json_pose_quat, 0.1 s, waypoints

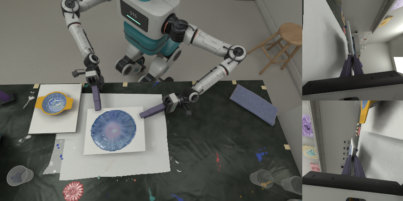R 622 227 71, 57 82 -8, -7 -4 -100, 11. L 510 402 76, 92 -40 -3, 3 -1 100, 10. Camera 717 562 809, -36 -23 -90, -66 75 7
{"right": {"position": [0.622, 0.227, 0.071], "rotation": [0.651, -0.697, 0.233, -0.193], "gripper": 0.011}, "left": {"position": [0.510, 0.402, 0.076], "rotation": [0.581, 0.600, 0.394, 0.383], "gripper": 0.010}}

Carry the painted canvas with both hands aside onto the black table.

{"right": {"position": [0.621, 0.228, 0.081], "rotation": [0.667, -0.682, 0.217, -0.209], "gripper": 0.003}, "left": {"position": [0.509, 0.403, 0.082], "rotation": [0.590, 0.592, 0.387, 0.390], "gripper": 0.000}}
